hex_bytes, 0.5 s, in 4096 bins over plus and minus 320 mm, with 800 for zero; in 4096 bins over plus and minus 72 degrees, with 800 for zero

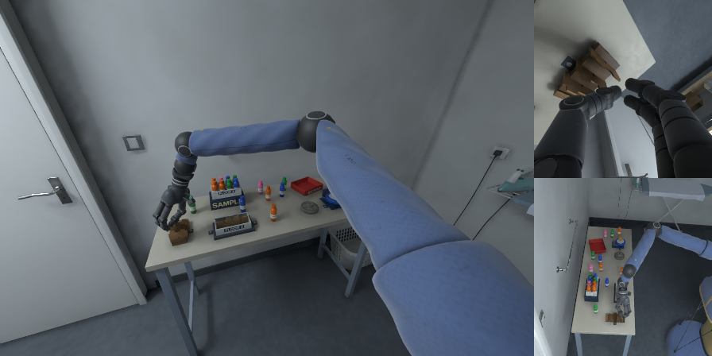R -405 495 577, -37 91 -20, -39 -34 -86, 4, tips 0 -14 177, 15 13 178, -15 12 178. Base. Head -19 26. Camera 598, 0 44 90, 100 0 0

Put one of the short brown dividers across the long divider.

8207C48918047FD808F90800800800800800800800800800800800800800800
